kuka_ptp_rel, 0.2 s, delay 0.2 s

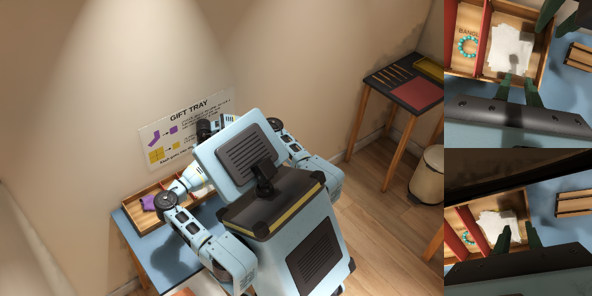R joints 118 22 -85 72 -92 93 -120, 607 -131 106, -2 1 -100, -16 -99 -1, 31. L joints 119 4 -90 94 69 -87 81, 504 -75 104, 33 -6 -94, -17 -98 0, 28. Torso joints 359. Base. Camera -432 709 1623, 50 -46 -73, -69 -72 -3

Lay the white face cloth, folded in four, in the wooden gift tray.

R: PTP_REL {A1 1.10, A2 1.70, A3 0.75, A4 2.77, A5 0.56, A6 0.98, A7 1.09}
R: GRIP(40.8)
L: PTP_REL {A1 0.55, A2 6.91, A3 2.63, A4 6.23, A5 4.52, A6 -2.48, A7 -1.14}
L: GRIP(41.4)
